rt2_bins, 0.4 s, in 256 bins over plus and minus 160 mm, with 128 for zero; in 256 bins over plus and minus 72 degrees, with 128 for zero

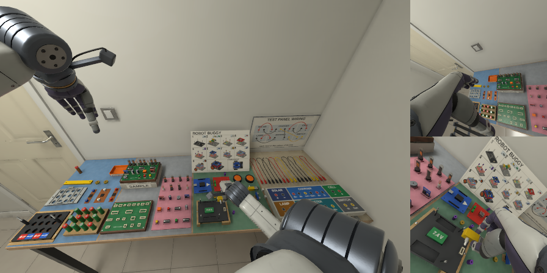R 382 -373 122, 0 0 -100, 85 -52 1, 6, tips 16 31 124, 16 60 125, 7 44 64, -10 41 57, -22 40 51. L 613 -8 589, 0 0 -100, -100 0 0, 96, tips 15 12 123, 21 -106 124, 4 -106 125, -13 -107 122, -28 -104 102. Base. Camera 120 -54 787, 65 -50 -57, -61 -80 0

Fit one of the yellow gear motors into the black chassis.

0 122 189 118 128 128 125 255 128 128 128 128 128 128 128 128 128 127 129 127 128 129 128 128 128 128 128 128 128 0 128 128 128 128 128 128 128 128 128 128 128 128 128 128 128 128 128 128
